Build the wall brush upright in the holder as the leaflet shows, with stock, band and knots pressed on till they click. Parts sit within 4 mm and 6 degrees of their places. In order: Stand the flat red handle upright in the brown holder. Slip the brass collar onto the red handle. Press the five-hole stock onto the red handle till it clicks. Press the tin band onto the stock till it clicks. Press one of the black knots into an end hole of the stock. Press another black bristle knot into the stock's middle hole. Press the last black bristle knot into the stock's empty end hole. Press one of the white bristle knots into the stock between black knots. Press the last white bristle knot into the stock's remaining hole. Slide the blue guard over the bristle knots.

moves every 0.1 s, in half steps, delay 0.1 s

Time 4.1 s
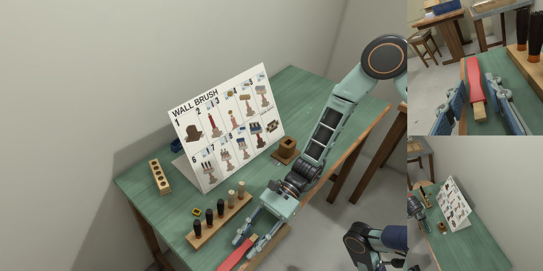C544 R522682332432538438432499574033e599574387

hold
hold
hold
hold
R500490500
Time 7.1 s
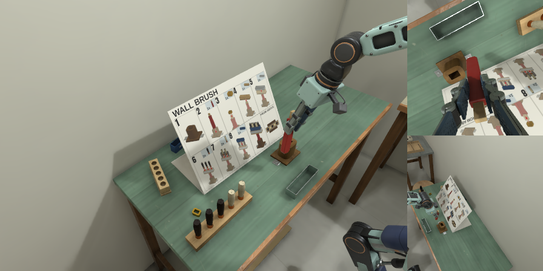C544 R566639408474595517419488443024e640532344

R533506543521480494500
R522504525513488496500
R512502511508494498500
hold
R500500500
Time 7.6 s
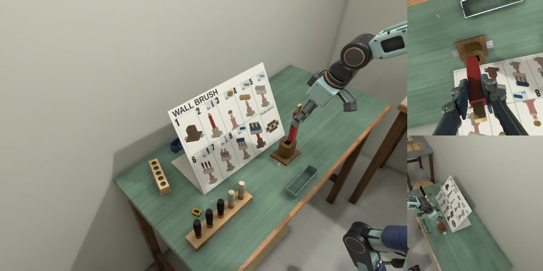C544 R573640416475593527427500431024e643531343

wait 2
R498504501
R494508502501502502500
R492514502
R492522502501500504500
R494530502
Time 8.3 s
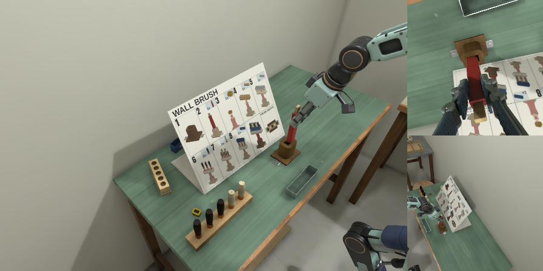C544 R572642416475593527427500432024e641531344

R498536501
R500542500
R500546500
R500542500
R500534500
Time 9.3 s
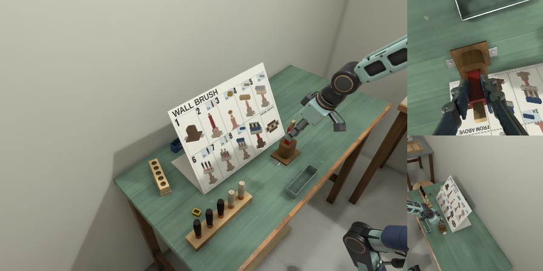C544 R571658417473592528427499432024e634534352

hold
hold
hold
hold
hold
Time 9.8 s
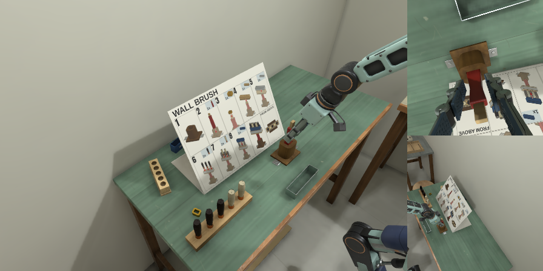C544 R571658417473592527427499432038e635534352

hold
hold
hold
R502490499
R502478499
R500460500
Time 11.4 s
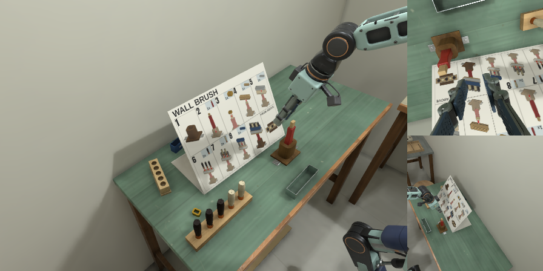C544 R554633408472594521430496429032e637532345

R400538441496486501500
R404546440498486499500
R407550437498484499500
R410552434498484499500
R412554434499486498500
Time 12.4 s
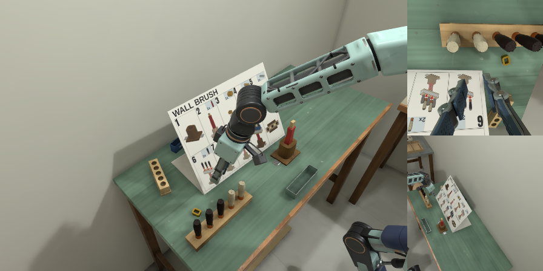C544 R504657374475596511449496414032e598552352

R434540444500492494500
R453528459501494496500
R469518473499496498500
R487508489
hold
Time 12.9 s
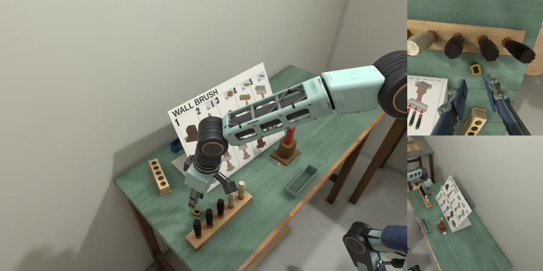C544 R488667360481598510455500411032e582566347

hold
hold
R500506500
R500514500
R501528498
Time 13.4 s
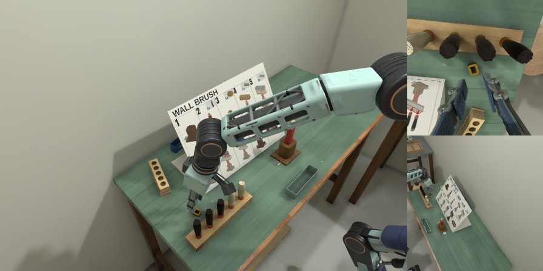C544 R488667360480598510455500411032e582567347

R503540497
R501546498
R500542500
R500528500
R500516500
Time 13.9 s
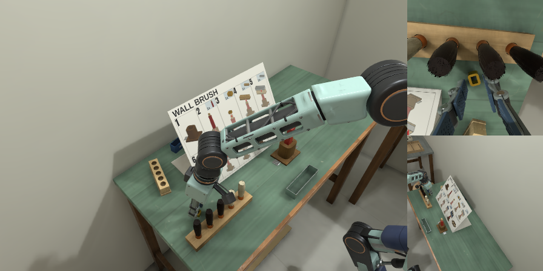C544 R488677360480598510455500411032e580570347

R500506500
hold
hold
R500498500500500500483
R500500500
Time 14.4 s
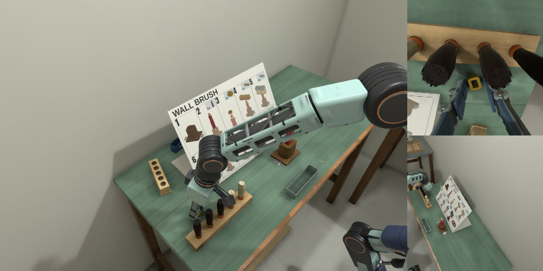C544 R488679360480598510455500411032e579571348

hold
hold
hold
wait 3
R500490500
R502476501
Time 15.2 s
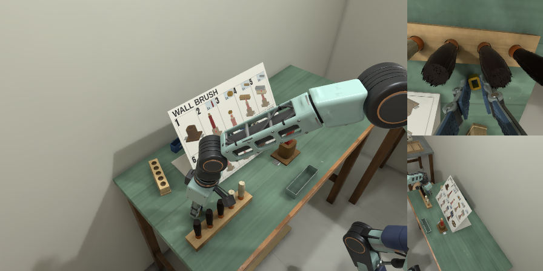C544 R488679360480598510455500411020e579571348

R509456510502496501500e520474511
R521442521503492503500
R536428540504488505500
R551424554504482505500
R562424565504476505500
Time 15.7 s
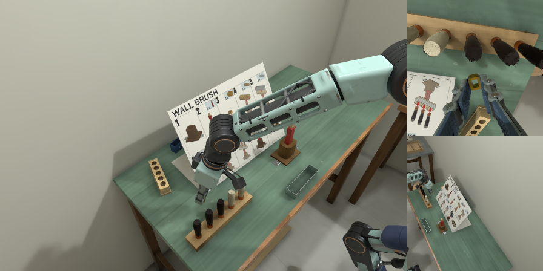C544 R494665366476597511461501408020e587562350

R567426568504474507500
R574428568506470507500
R577434565507468504500
R585440565507464504500
R589446562507460502500
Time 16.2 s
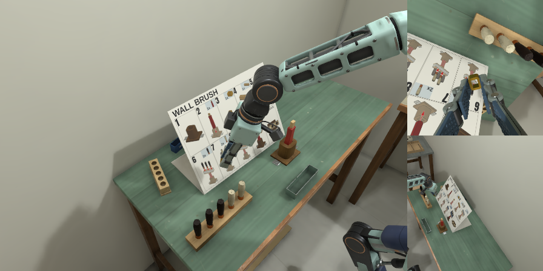C544 R514646384468594508488505401020e611545358

R594454560508456498500
R601464561507452496500
R604478560504450493500
R607488561501448489500
R606496563501450487500
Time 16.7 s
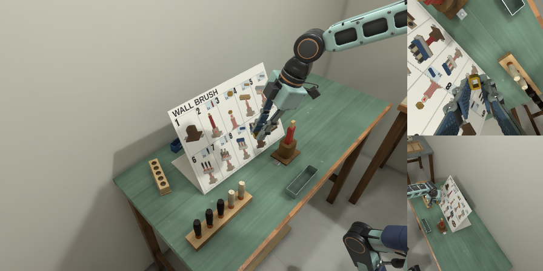C544 R541636400468595500530510405020e633537361

R607498567498452486500
R598502566496458485500
R582504562496464487500
R559504546497474490500
R537502527498484492500
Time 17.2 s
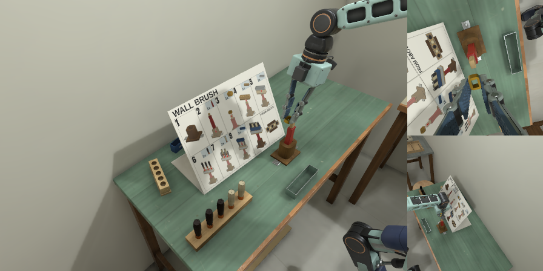C544 R566636417482598488565503424020e640539369

R516502512
hold
hold
hold
R501500502
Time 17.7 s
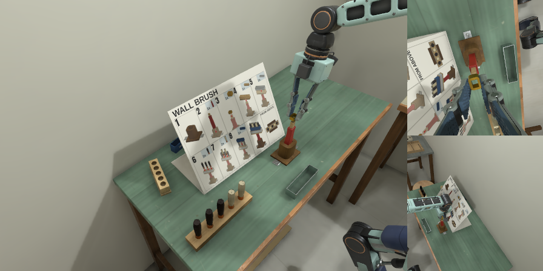C544 R569637419485598486568500427020e640540372

R501504502
R500508500502502499500
R499510498
R501510498500502500500
R502512499
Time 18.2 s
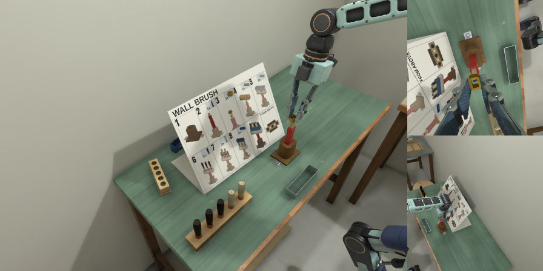C544 R569638419485598487568501426020e640540372

R501510502500502500500
R500510500
R500510500
R500510500
R500510500
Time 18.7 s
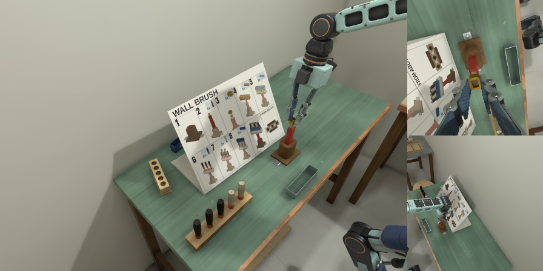C544 R569641419485598487567501426020e640541373

R500510500
R500510500
R500510500
R500510500
R500508500
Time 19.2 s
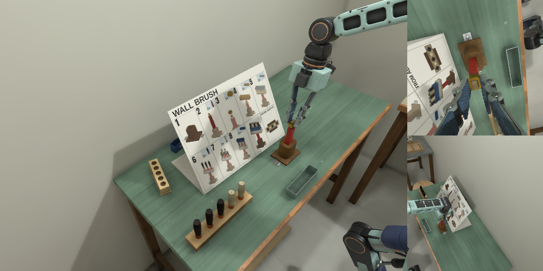C544 R569644419485598487567501426020e640541374

R500508500
R500510500
R500510500
R500500500
hold
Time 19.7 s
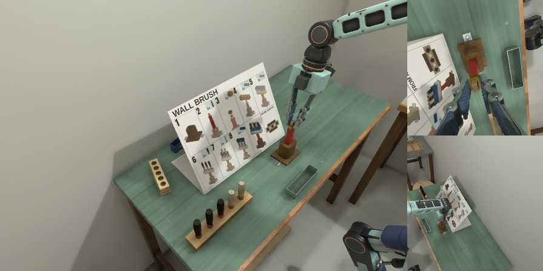C544 R570646419485598487567501426020e639542375

hold
hold
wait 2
R500500500500500500513
hold
hold
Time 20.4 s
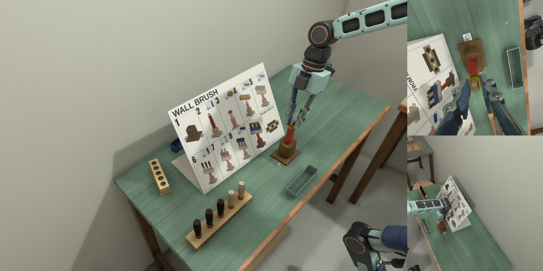C544 R569646419485598487567501426026e639542375

hold
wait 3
R500496500
R500488500
R500476500
R500464500
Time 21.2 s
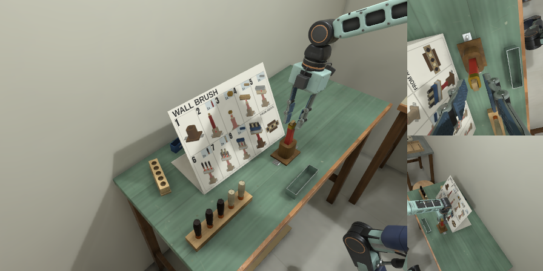C544 R569645419485598487567501426033e640542374

R500456500
R500452500
R500458500
R500472500
R500486500
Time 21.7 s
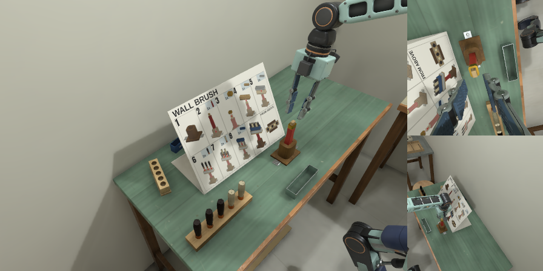C544 R569633419485598487567501426033e641539370

hold
hold
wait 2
B501503500
B501506499
B502509498
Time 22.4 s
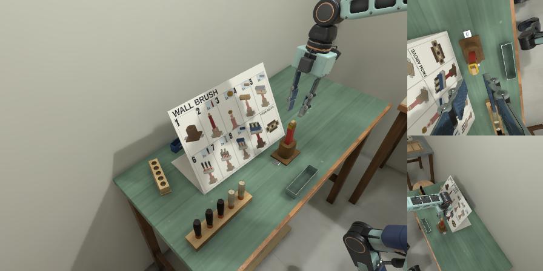C544 R569631419485598487567501426033e641539370

B502512498
B503515498
B504518498
B504520497
B504523496
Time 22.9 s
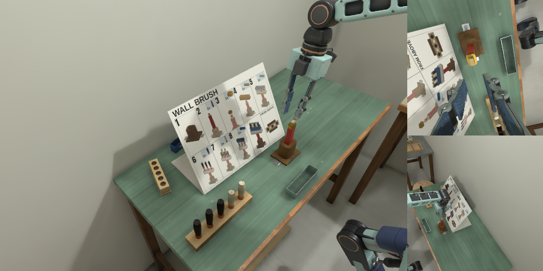C544 R564631415485598487566501425033e635539365

B505526496
B506528496
B506530496
B507532495
B507534495
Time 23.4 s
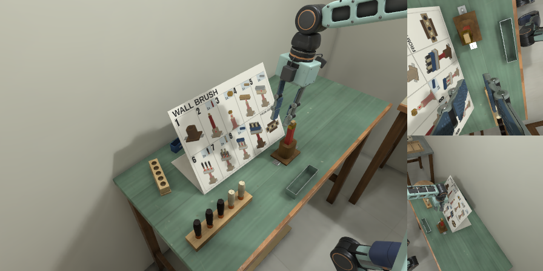C544 R554632408484598487565501424033e624539357

B507535495
B507536494
B508537494
B508538494
B508539494
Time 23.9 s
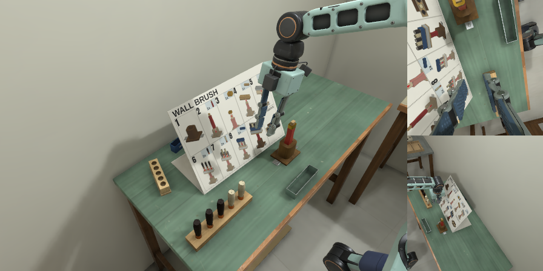C544 R540632398484598488564501423033e609539346

B508539494
B508540494
B508540494
B508539494
B508538494
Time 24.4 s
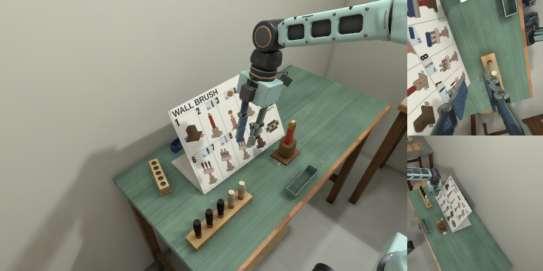C544 R524632387484598488562501421033e592539334

B508538494
B508537495
B507536495
B507534495
B507533495
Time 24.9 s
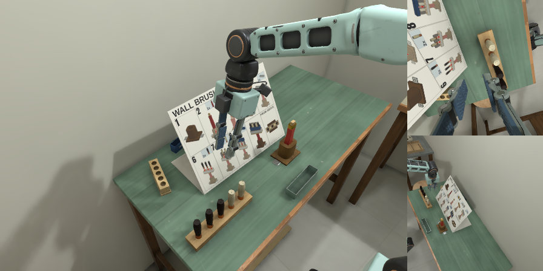C544 R509632378484598488560501420033e576539323

B506531495
B506529496
B505526496
B505523496
B504521497
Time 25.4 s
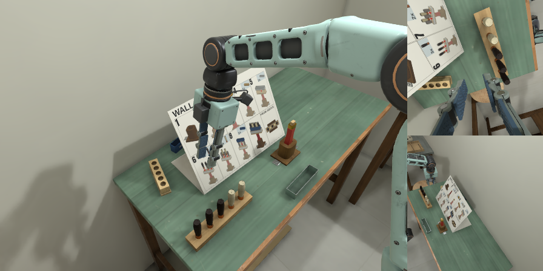C544 R496632370484598489559501419033e562539314

B504519497
B503516498
B503513498
B502510498
B502507499
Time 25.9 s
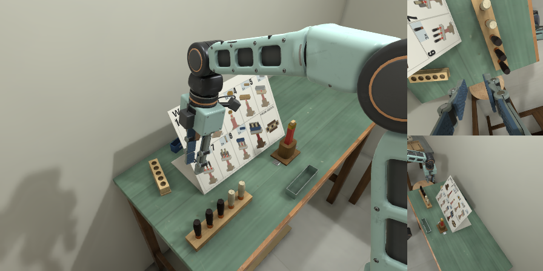C544 R489632366483598489558501419033e554539309

B501504500
hold
hold
R496502499502504501525
R487504499505512503500
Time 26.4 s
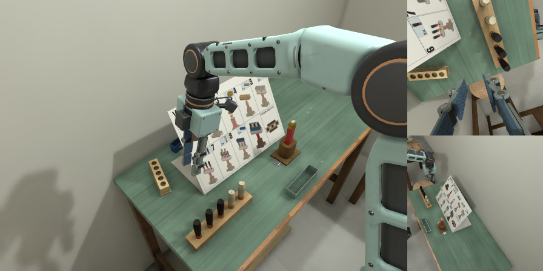C544 R488632365483598489558501418033e553539308

R479506498507522504500
R470508498510530505500
R462512498510536507500
R456514500510542507500
R454518505509546508500
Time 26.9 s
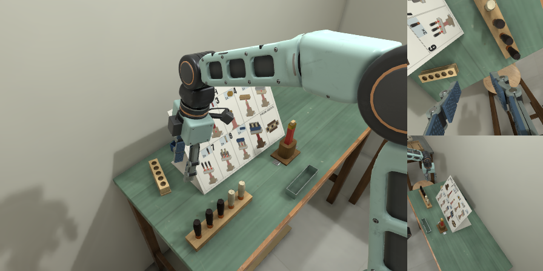C544 R481634365478597500538509408058e551537303

R453520509505548511500
R452526516501550512500
R454530521498552513500
R456534527495554512500
R459538532493554512500
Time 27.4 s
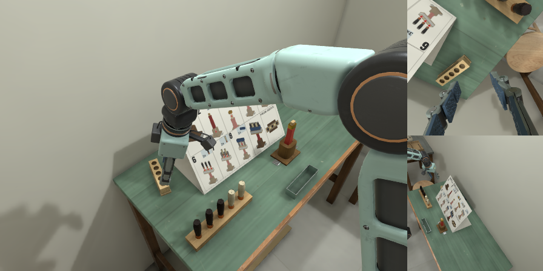C544 R468640368472595515492513401058e546538303

R463538538491554511500
R468540542491554511500
R471540546494552508500
R476542546493552506500
R481542549495554505500
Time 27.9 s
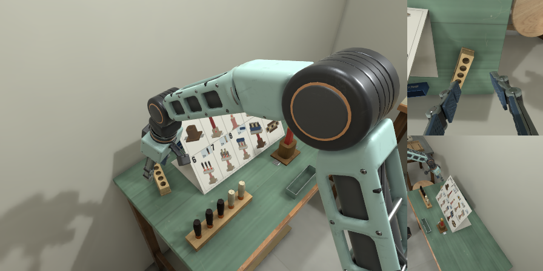C544 R459650379473594522444503417058e534545310

R486540552497554503500
R490534545501548502500
R495530539502544499500
R498522530502532499500
R499514519502520499500
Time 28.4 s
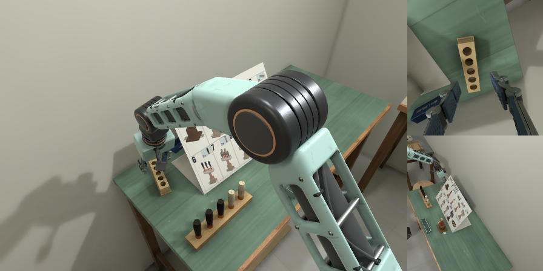C544 R455660391482594530413499451058e520554314

R500504508502510499500
hold
R500500500
hold
R500502500
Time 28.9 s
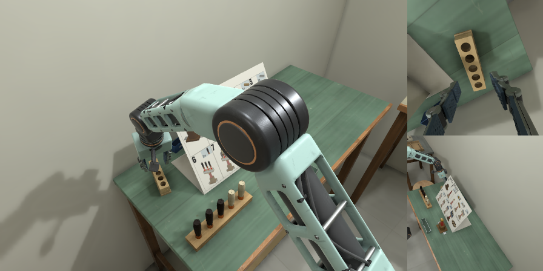C544 R455662394486593532409500459058e516556314

R500510500
R500522500
R500540500498500501500
R500552500
R500554500
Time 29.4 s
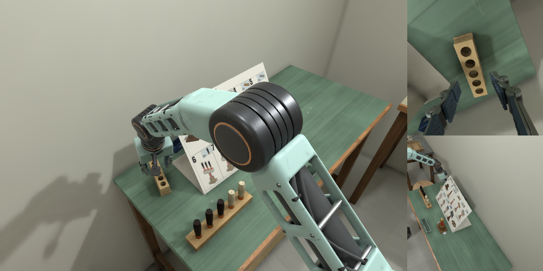C544 R455668394486594532409500459058e515558315

R500546500
R500532500
R500516500
R500506500
hold
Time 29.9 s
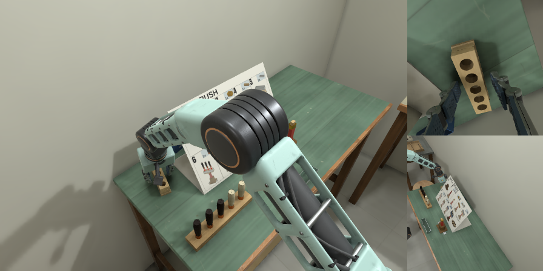C544 R455677394485594532409500459058e512562318

R500500500500500500462
hold
hold
hold
hold
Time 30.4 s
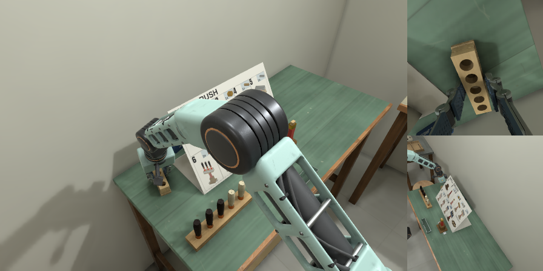C544 R455677394485594532409500459032e512562318

hold
hold
hold
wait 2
R500490500
R501476498
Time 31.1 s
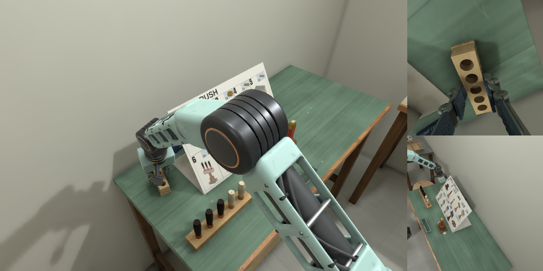C544 R455677394486594532409500459032e512562318

R505456488499500502500
R510442476495500505500
R520430455492504509500
R532426437491506511500
R541420426489512513500
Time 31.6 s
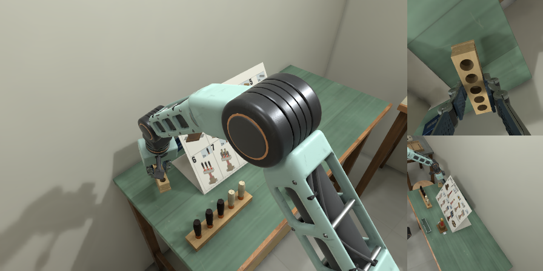C544 R458663387481594529408493461032e519553313

R549416426486516516500
R557414436485522515500
R568414454489528512500
R582418472490534509500
R591426491491536507500
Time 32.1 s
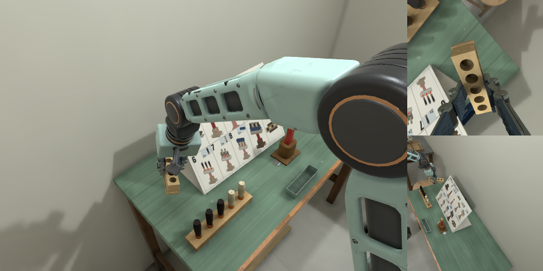C544 R473641370473593524405477481032e540536296

R601440511492538502500
R608452527493540498500
R610466543495540495500
R610476552496540493500
R612488557497538490500
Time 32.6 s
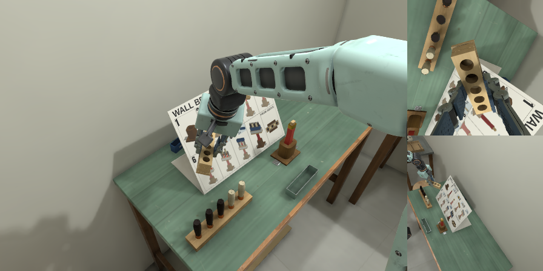C544 R501627376481594527404476517032e552532284

R611494562499536490500
R611502566499534490500
R607506567499532488500
R603512568499530488500
R598514566501528487500
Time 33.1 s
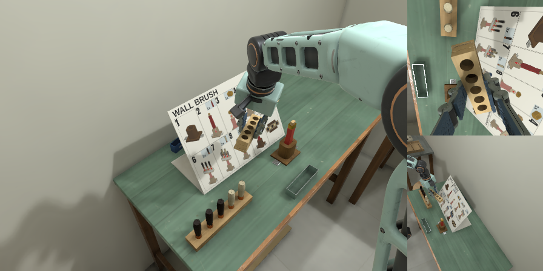C544 R531627393499596528413485547032e551533291

R593516563501526487500
R585516559501524487500
R584518559501522487500e496526559
R579518558501520489500
R573518552499518490500
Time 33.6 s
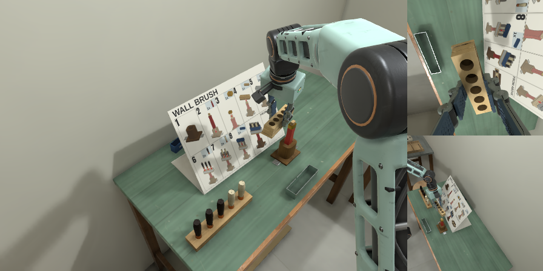C544 R555631409516595525425495566032e548539307

R563516544500516492500
R545510533502512491500
R528504519503508495500
R510500507501504498500
hold
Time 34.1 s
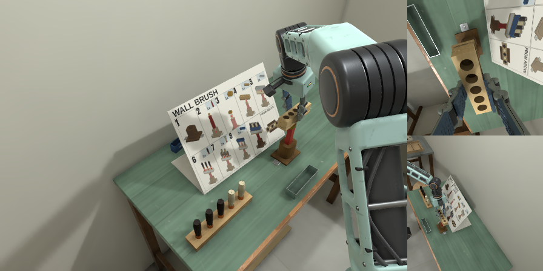C544 R568634419525594523433499574032e548546319

R500500500
R500500500
hold
R499504498
R499508496502498499500
R499510496
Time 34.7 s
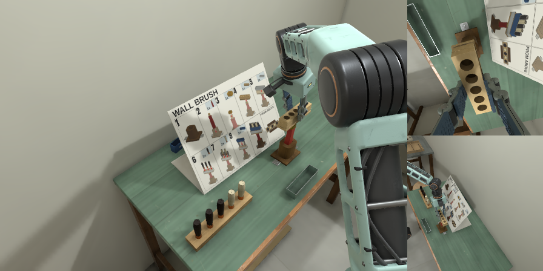C544 R568635419525594523433500574032e548546319

R499508498
R500510500
R500512500
R499510498
R499510498
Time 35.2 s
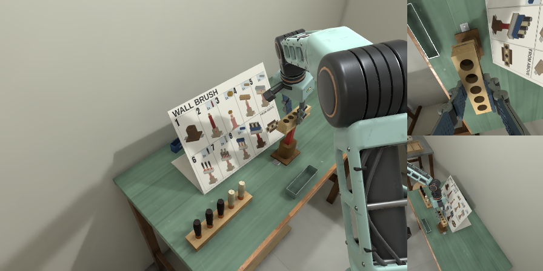C544 R568638418525594524433499574032e547546319

R500510500
R501510502
R500510500
R500514500
R500518500
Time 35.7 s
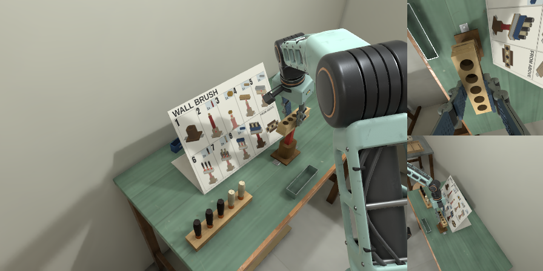C544 R568640418525594524433499574032e547547319

R500522500
R500526500500500500500
R500532500
R501502502
R500502500
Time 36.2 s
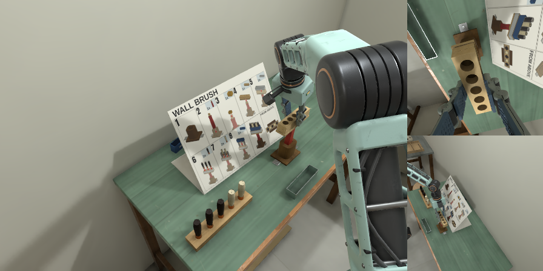C544 R568640418525593525433498574032e547547319

hold
hold
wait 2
R499498498
R499494496
R499494498
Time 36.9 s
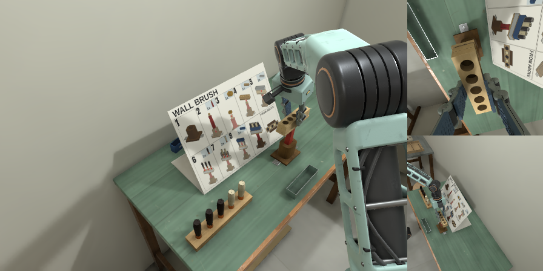C544 R568640418525594524433499574032e547546319

R499494498
hold
hold
hold
R500502500
R500504500498500501513
